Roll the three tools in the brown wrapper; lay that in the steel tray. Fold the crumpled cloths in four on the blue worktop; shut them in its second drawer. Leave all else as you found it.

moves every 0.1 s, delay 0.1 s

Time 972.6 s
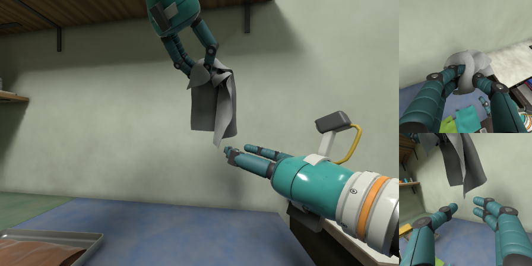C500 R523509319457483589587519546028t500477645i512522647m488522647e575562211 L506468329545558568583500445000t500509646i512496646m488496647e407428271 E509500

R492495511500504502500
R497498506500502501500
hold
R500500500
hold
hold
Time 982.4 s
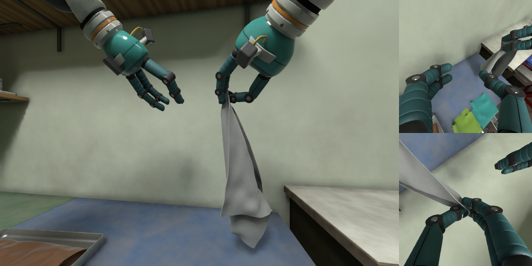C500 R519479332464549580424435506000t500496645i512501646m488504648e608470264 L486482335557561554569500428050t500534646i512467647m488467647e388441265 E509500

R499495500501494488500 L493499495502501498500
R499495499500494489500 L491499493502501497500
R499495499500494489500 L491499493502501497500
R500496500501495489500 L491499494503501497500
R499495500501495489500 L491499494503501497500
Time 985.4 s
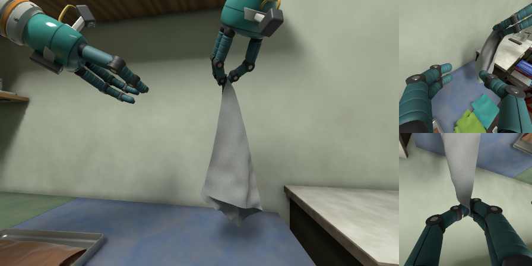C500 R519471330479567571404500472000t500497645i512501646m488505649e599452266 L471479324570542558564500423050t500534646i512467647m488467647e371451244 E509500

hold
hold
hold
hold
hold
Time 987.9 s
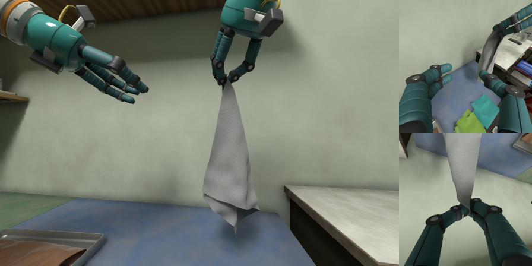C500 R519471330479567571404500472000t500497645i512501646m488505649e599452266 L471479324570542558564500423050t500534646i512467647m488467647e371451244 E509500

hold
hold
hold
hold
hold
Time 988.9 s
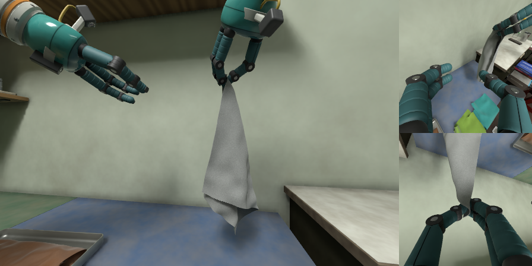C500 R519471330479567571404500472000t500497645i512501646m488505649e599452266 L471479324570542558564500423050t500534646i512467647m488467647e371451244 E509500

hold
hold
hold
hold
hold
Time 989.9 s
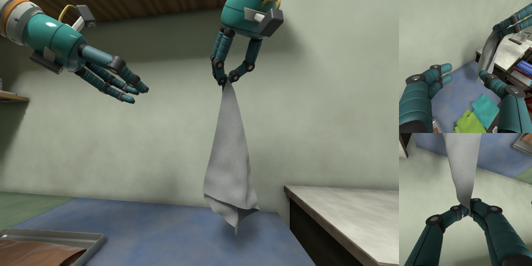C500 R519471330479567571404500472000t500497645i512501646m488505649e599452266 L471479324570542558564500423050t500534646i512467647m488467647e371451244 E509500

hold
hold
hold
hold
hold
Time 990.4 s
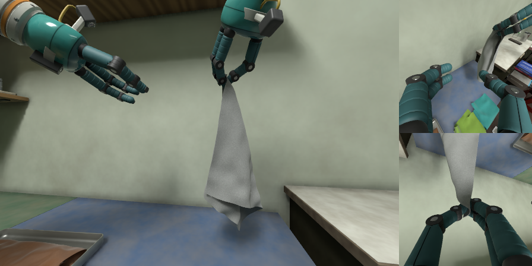C500 R519471330479567571404500472000t500497645i512501646m488505649e599452266 L471479324570542558564500423050t500534646i512467647m488467647e371451244 E509500

hold
hold
hold
hold
hold
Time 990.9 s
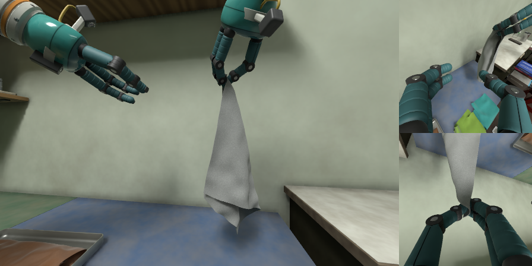C500 R519471330479567571404500472000t500497645i512501646m488505649e599452266 L471479324570542558564500423050t500534646i512467647m488467647e371451244 E509500

hold
hold
hold
hold
hold
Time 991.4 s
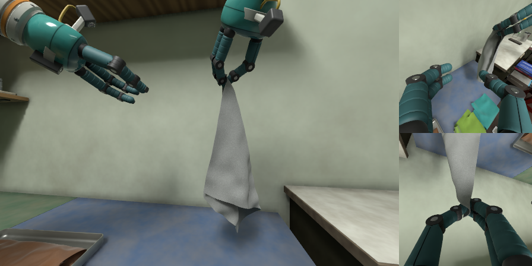C500 R519471330479567571404500472000t500497645i512501646m488505649e599452266 L471479324570542558564500423050t500534646i512467647m488467647e371451244 E509500

hold
hold
hold
hold
hold
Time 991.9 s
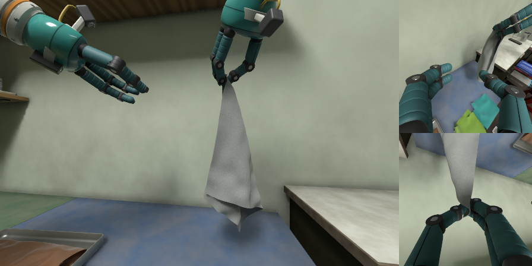C500 R519471330479567571404500472000t500497645i512501646m488505649e599452266 L471479324570542558564500423050t500534646i512467647m488467647e371451244 E509500

hold
hold
hold
hold
hold
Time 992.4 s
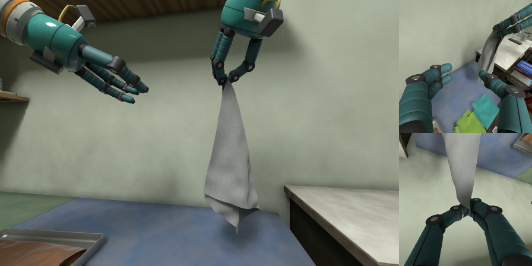C500 R519471330479567571404500472000t500497645i512501646m488505649e599452266 L471479324570542558564500423050t500534646i512467647m488467647e371451244 E509500

hold
hold
hold
hold
hold
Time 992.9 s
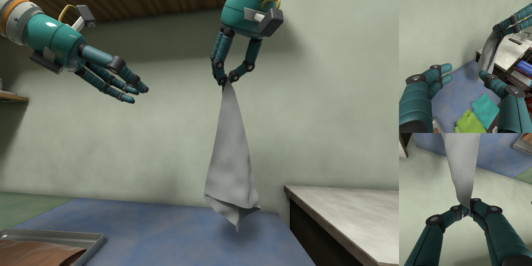C500 R519471330479567571404500472000t500497645i512501646m488505649e599452266 L471479324570542558564500423050t500534646i512467647m488467647e371451244 E509500

hold
hold
R500500500500499500500 L500502500500501500500t500499500i500501500m500501500
R500498500499498499500 L503509500501504497500t500490500i500509500m500510500
R500497500497498499500 L505517499502507495500t500497499i500502499m500503499
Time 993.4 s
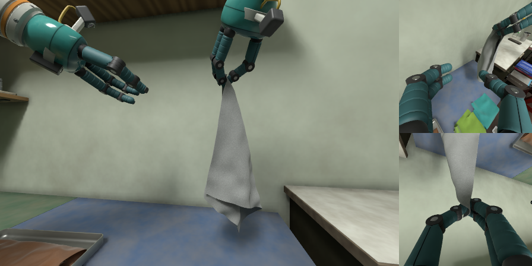C500 R519471330479567571404500471000t500497645i512501646m488505649e599452266 L471480324571542557563500422048t500533646i512468647m488468647e371451244 E509500

R500497500497498499500 L505518499502508494500t500490498i500508499m500508499
R500497500497498499500 L505516500502507494500t500495500i500505500m500505500
R500497500497499499500 L505514501502506495500t500496501
R500497500497499499500 L504513500502506496500t500500501i500501500m500501500
R500498500498499499500 L504512500502505497500t500491497i500507498m500507498
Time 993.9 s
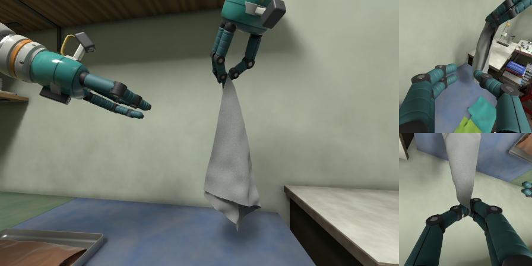C500 R519469330478572566405500468000t500497645i512501646m488505649e597451266 L474489324582531548552496414030t500524646i512476646m488477647e370457248 E509500

R500498499498499499500 L504512500502505496500t500498500i500501500m500501500
R500497499498498499500 L505513500502506496500t500501501i500500501
R500497500497498498500 L504516500502507495500
R500497500497498498500 L505516500502507494500
R500497500496498499500 L506518500503508493500t500501500
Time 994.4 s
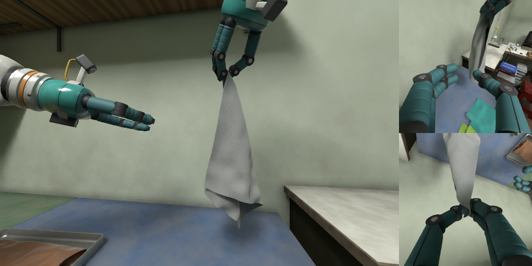C500 R519468330478575562406501466000t500497645i512500645m488505649e596450266 L476496324588524541543495410027t500522646i512478647m488479646e369467251 E509500

R500496500496498499500 L507520500503509493500
R500496500496498498500 L506521500503508493500e503551506
R500496500496498498500 L506521500503508493500e506551505
R500496499496498498500 L506521500502508494500e509549505
R501497500496498498500m500478488 L507521500502509494500e513550505
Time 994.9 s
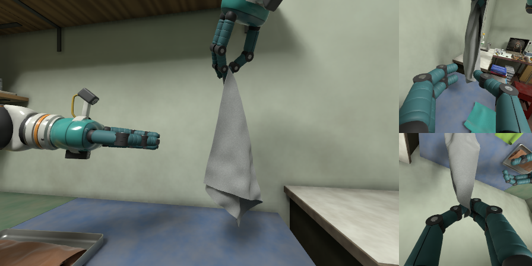C500 R519466330478581555407500462000t500496645i512500645m488505649e593448267 L480507323596509526526496404028t500523646i512478647m488478646e371497255 E509500

R500497500497498499500 L507521501502509493500e517552503
R500495499497498499500 L507520501503509493500e522552501
R500496499496498498500 L507521500503508493500e526551500
R500497500496498498500 L507521500502508493500e530550499
R501498501495498498500 L507522500502509494500e535548499
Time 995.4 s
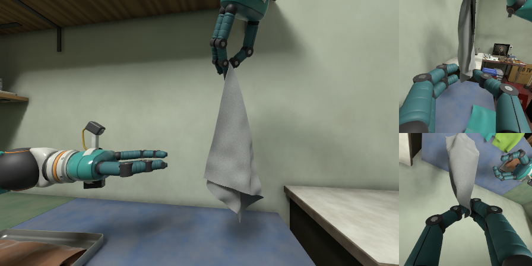C500 R519464329478584549409500459000t500496645i512500645m488505649e591446267 L483517323599496512512498401028t500523646i512478647m488478646e380520256 E509500

R500496500496498499500 L507518500502508495500e535540499
L504510500501504497500
hold
L500500500
hold
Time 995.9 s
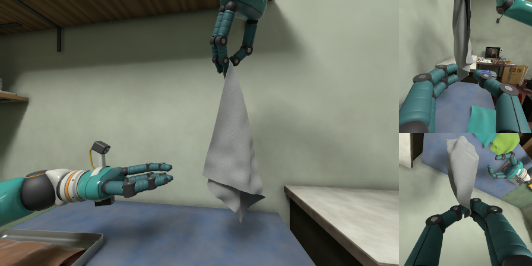C500 R519463329478587545410500457000t500496645i512500645m488505649e589445268 L485522323599490503503500400028t500523646i512478647m488478646e393536256 E509500

hold
hold
R501500501
hold
R501500501
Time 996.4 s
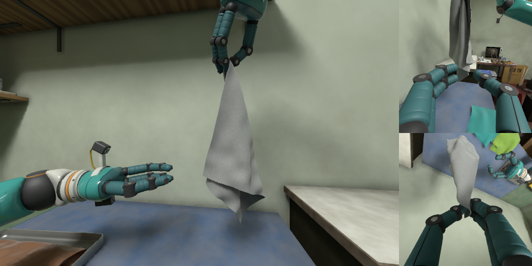C500 R519463329478587545410500457000t500496645i512500645m488505649e589446268 L486522323599490503503500400028t500523646i512478647m488478646e393535256 E509500

hold
hold
hold
hold
hold
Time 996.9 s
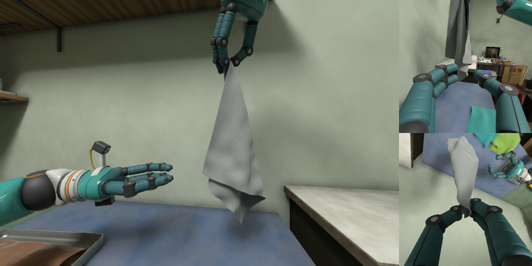C500 R519463329478587545410500457000t500496645i512500645m488505649e589446268 L486522323599490503503500400028t500523646i512478647m488478646e393535256 E509500

hold
hold
hold
hold
hold
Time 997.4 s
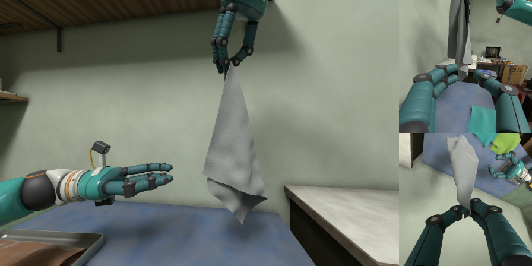C500 R519463329478587545410500457000t500496645i512500645m488505649e589446268 L486522323599490503503500400028t500523646i512478647m488478646e393535256 E509500

hold
hold
hold
hold
L502499500500501499500
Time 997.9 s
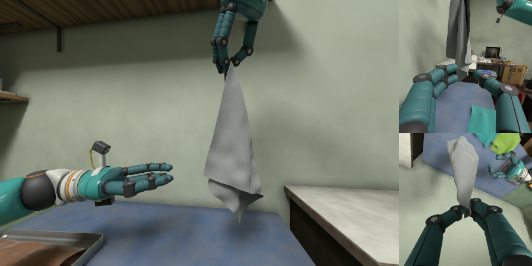C500 R519463329478587545410500457000t500496645i512500645m488505649e589446268 L486522323599490503503500400028t500523646i512478647m488478646e393535256 E509500

L504498500500503499500e509505505
L508498501500505500500e514505509
L511497501500506500500e516503512
L512495502500507499500e516501514
L511497501500507499500e517502514
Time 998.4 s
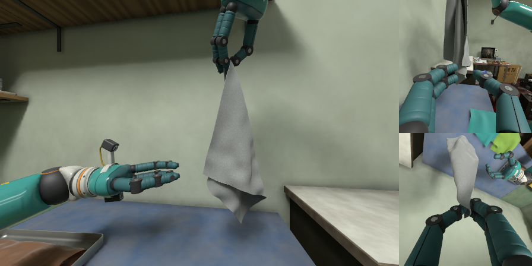C500 R519463329478587545410500457000t500496645i512500645m488505649e589446268 L489521323599489495495500400028t500523646i512478647m488478646e398537259 E509500

L512497501500507500500e517502513
L512496501500507500500e517500513
L513497500500507499500
L514497500500507499500
L514497500500507500500
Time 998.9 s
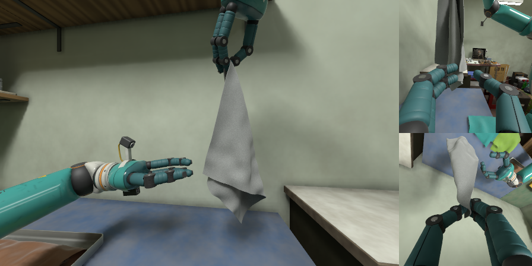C500 R519463329478587545410500457000t500496645i512500645m488505649e589446268 L497519323597487481481500402028t500523646i512478647m488478646e409537268 E509500

L514497499499507500500
L515497499499507499500
L516498498500506499500
L517498497500504500500
L516498496500502500500
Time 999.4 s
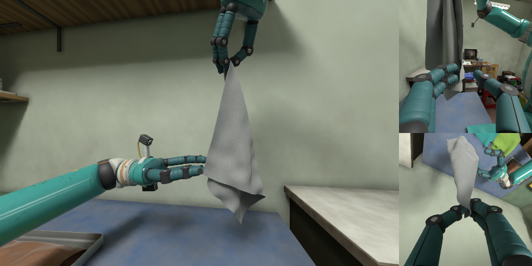C500 R519463329478587545410500457000t500496645i512500645m488505649e589446268 L505518322594486470469500405028t500523646i512478647m488478646e417535274 E509500

L512498496500501500500
L509499497
hold
hold
hold
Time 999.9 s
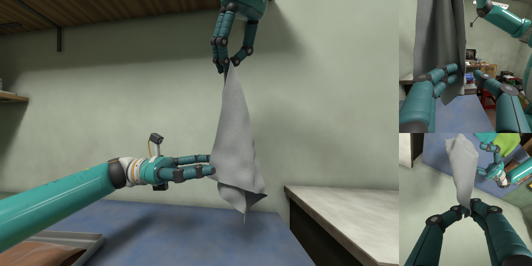C500 R519463329478587545410500457000t500496645i512500645m488505649e589446268 L509517321594486469468500405028t500523646i512478647m488478646e419535274 E509500

hold
hold
hold
hold
hold
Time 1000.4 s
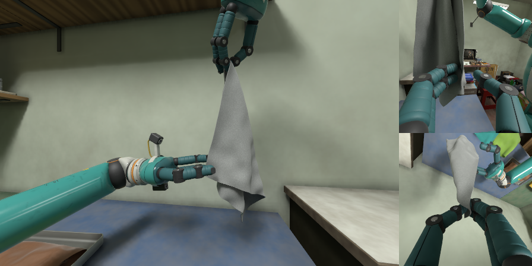C500 R519463329478587545410500457000t500496645i512500645m488505649e589446268 L509517321594486469469500405028t500523646i512478647m488478646e419535274 E509500

hold
hold
hold
hold
hold
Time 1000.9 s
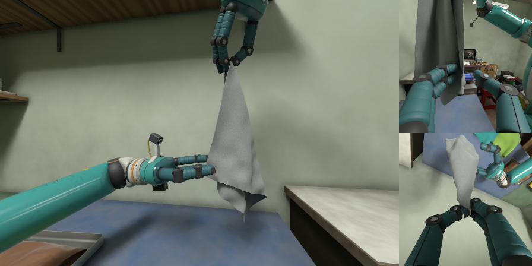C500 R519463329478587545410500457000t500496645i512500645m488505649e589446268 L509517321594486469469500405028t500523646i512478647m488478646e419535274 E509500

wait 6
Lt500494500i500506500m500505500
hold
Lt500494500i500506500m500505500
Lt500494500i500506500m500505500
Lt500495500i500506500m500505500
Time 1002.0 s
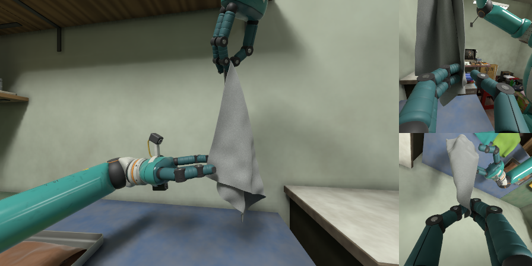C500 R519463329478587545410500457000t500496645i512500645m488505649e589446268 L509517321594486469469500405016t500517646i512484647m488483647e419535274 E509500

Lt500494500i500506500m500505500
Lt500494500i500506500m500505500
Lt500495500i500506500m500505500
Lt500494500i500506500m500505500
Lt500494500i500506500m500505500
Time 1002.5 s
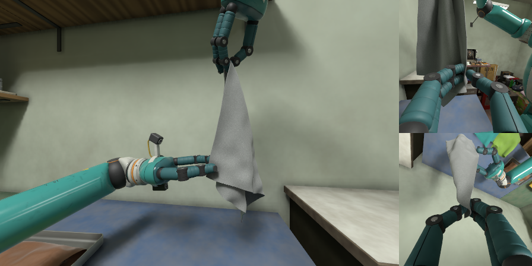C500 R519463329478587545410500457000t500496645i512500645m488505649e589446268 L509517321594486469469500405000t500509646i512492647m488490647e419535274 E509500

Lt500493499i500507499m500506499
Lt500498499m500507499
Li500505498m500508499
Lt500488495i500509496m500508497
Lt500480490i500515493m500513493
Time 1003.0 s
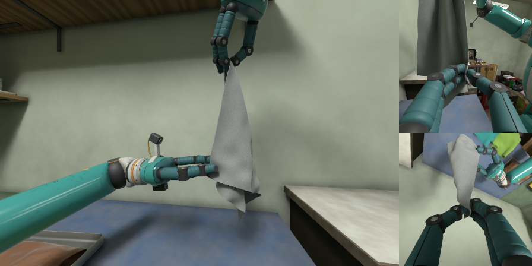C500 R519463329478587545410500457000t500496645i512500645m488505649e589446268 L509517321594486469469500405000t500509647i512495648m488493648e419535274 E509500

Lt500473485i500520490m500518490
hold
hold
Lm500514493
hold
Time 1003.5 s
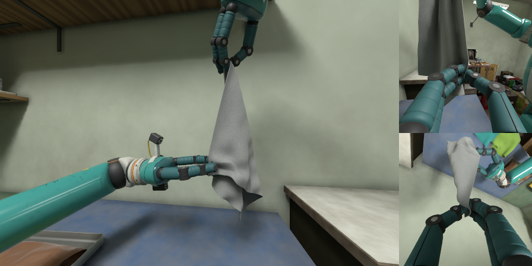C500 R519463329478587545410500457000t500496645i512500645m488505649e589446268 L509517321594486469469500405000t500505646i512496647m488497646e419535274 E509500

hold
hold
hold
hold
hold
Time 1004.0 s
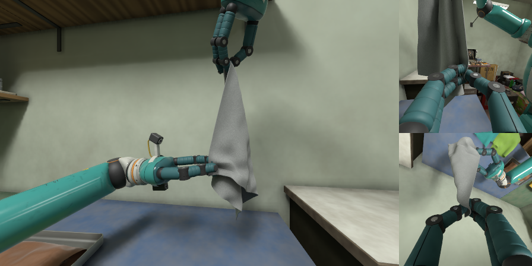C500 R519463329478587545410500457000t500496645i512500645m488505649e589446268 L509517321594486469469500405000t500505646i512496647m488497646e419535274 E509500

hold
hold
hold
hold
hold
hold
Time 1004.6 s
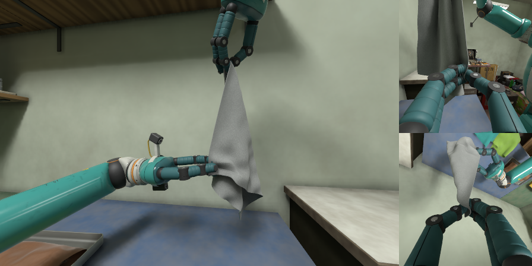C500 R519463329478587545410500457000t500496645i512500645m488505649e589446268 L509517321594486469469500405000t500505646i512496647m488497646e419535274 E509500

hold
hold
hold
hold
hold
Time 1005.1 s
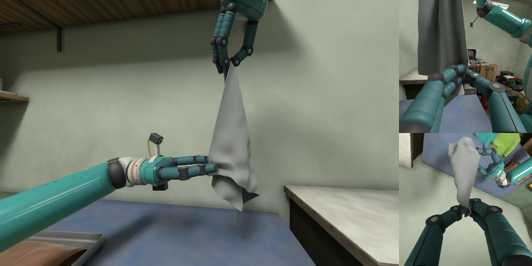C500 R519463329478587545410500457000t500496645i512500645m488505649e589446268 L509517321594486469469500405000t500505646i512496647m488497646e419535274 E509500

hold
hold
hold
hold
hold
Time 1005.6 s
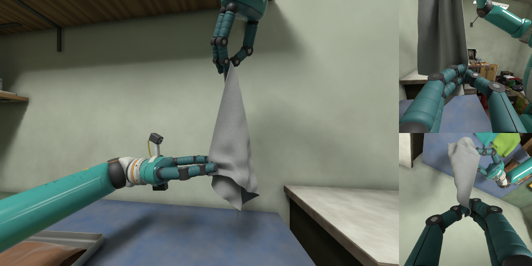C500 R519463329478587545410500457000t500496645i512500645m488505649e589446268 L509517321594486469469500405000t500505646i512496647m488497646e419535274 E509500

hold
hold
hold
hold
hold
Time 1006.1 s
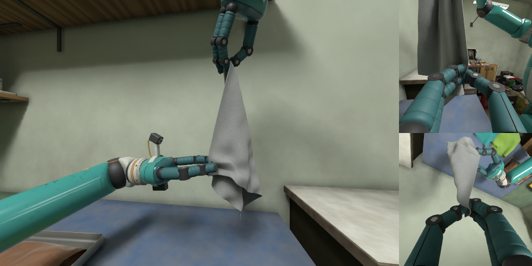C500 R519463329478587545410500457000t500496645i512500645m488505649e589446268 L509517321594486469469500405000t500505646i512496647m488497646e419535274 E509500

R501501500 L500500498499498501500
R502502500499501499500 L500499496498496503500
R503503501498503499500 L500498493497494506500
R503504501498504500500 L500496490496492508500
R504506501498504500500 L500496489495491508500
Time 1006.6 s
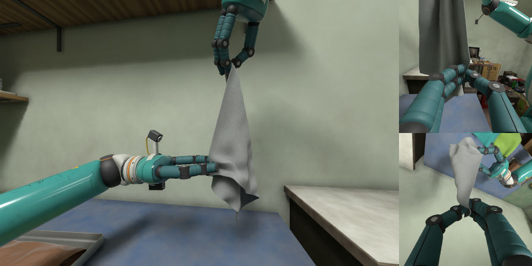C500 R520464330480588544408499461000t500496645i512500645m488505649e589446268 L509516318597493478477493403000t500505646i512496647m488497646e412536271 E509500

R505506501498503499500 L501495490495491507500
R505505501498503499500 L501496490495491508500
R504505501498504500500 L500496490495490508500
R504506501498504500500 L500496489496490508500
R504506501498504499500 L501495489496491508500m500513493
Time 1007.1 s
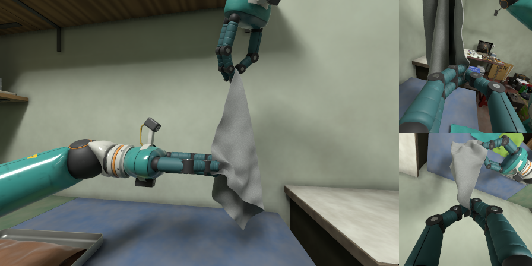C500 R523468330484589542406498467000t500496645i512500645m488505649e589447268 L510515313600506495496482402000t500505646i512496647m488497646e399531267 E509500

R504505501498504499500 L501495490495491508500t500478487e476472502
R504505501498504500500 L501495490495491508500e476467504
R504506500498504500500 L501496490495491508500e479463506
R505507501497503499500 L501496490495491508500
R504506501498503499500 L501495490495490508500
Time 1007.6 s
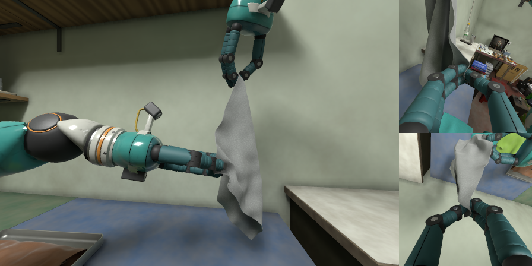C500 R525471331488591540404498474000t500496645i512500645m488505649e589447269 L510513308597522511516475405000t500505646i512496648m488498645e387513269 E509500

R504506501498504500500 L501496489495491508500
R504506500498504500500 L502495489495491507500
R504507500498504500500 L502495490494490508500
R504507501498504500500e501499500 L503494491494490508500
R504507501498504500500 L505494491495490508500
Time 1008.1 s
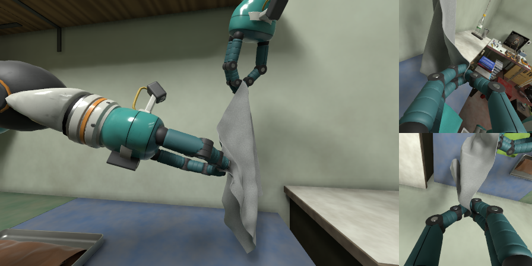C500 R527475331491592537402498481000t500496645i512501645m488505649e589448269 L511511302590537524536470412000t500505646i512496648m488498645e387503273 E509500

R504506501498504500500 L506494491495490508500
R504507500497503499500 L506493491495490508500
R504508501497503499500 L506494491495491508500
R503508501498504500500 L506495490494491508500
R503508501498504500500 L506495490494491508500
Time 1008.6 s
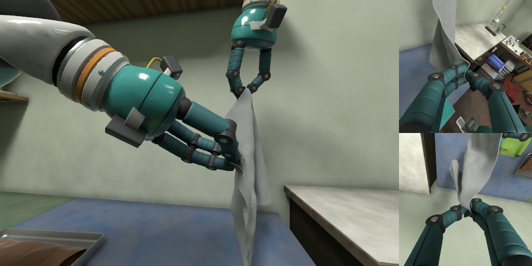C500 R529478331494594534401498487000t500496645i512501645m488505649e589449269 L514508298579551534554469421000t500505646i512496648m488498645e395502281 E509500

R504508500498504500500 L506494490495491508500
R504508500498504500500 L506494490495490508500
R503508500498504500500 L507494490495490508500
R503508501498504499500 L507494491495491508500
R503508501498503499500 L506495491495491509500
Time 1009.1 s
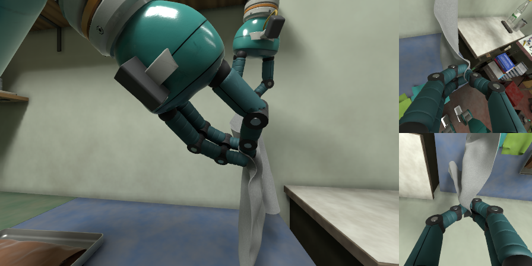C500 R531483332497595531400498495000t500496645i512501645m488504649e589451270 L517505292562566541572472437000t500504646i512496648m488498645e415491294 E509500

R503509501498503500500 L506495490495491509500
R503509500498504500500 L507495490495491508500
R503509500498504500500 L507494491495490508500i500519490e534475507
R503508500498504500500 L507494491495490508500e531469504
R503508501498504500500 L508495491495491508500e528465502
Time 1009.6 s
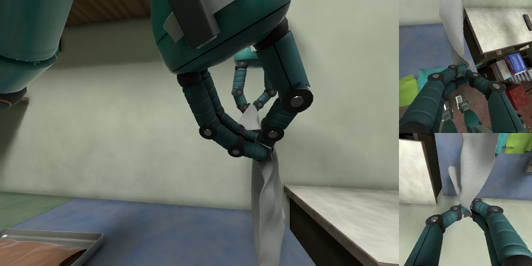C500 R533487332499596528400498501000t500496645i512501645m488504649e589452271 L519503288545578544585478451000t500504645i512495648m488498645e430482298 E509500

R503509501498504499500 L509496491495491508500e527464499
R503510500498503499500 L509496492495491508500e526465497
R503508500498503500500 L509495491495491508500e525465494
R503510500497504500500 L509496491495491508500e524468493
R502509501498504500500 L509496492495491508500e524469491
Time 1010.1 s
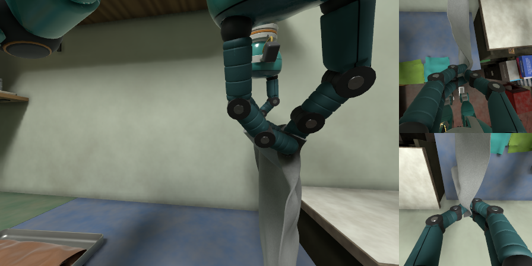C500 R535492332501597523400499509000t500496645i512501645m488504649e589455272 L524500283523588542595490470000t500504645i512495648m488498644e447460296 E509500

R502510501498504500500 L509497492495491508500e523471490
R503509500498504500500 L509496492495491507500e521473488
R502506500498503500500 L507496494496493506500e516479489
R501504500499502500500 L504497496497495504500e511485492
R500504500 L502500498
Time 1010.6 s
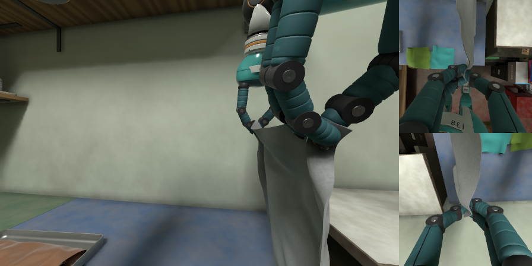C500 R536496332503598520401500515000t500496645i512501645m488504649e588456272 L527499279507592538599499484000t500504645i512495648m488499644e456448292 E509500

hold
L500499500500500500500
hold
hold
hold
